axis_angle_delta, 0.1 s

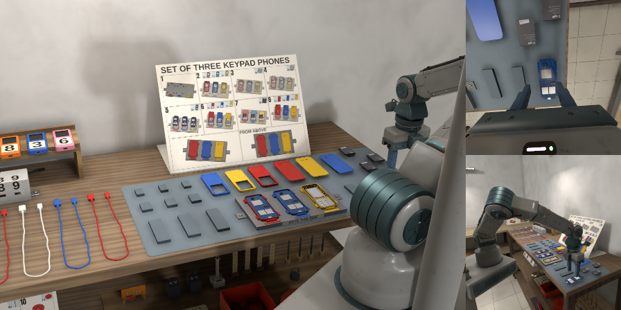R 246 -482 49, 0 0 -100, -47 -88 0, 53. Base. Camera -242 778 716, 58 -68 -44, -76 -65 2

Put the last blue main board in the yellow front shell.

position: -0.6 -0.9 -0.5; rotation: -0.95 0.24 -0.17 0.3
base: 0.0 0.0 0.0
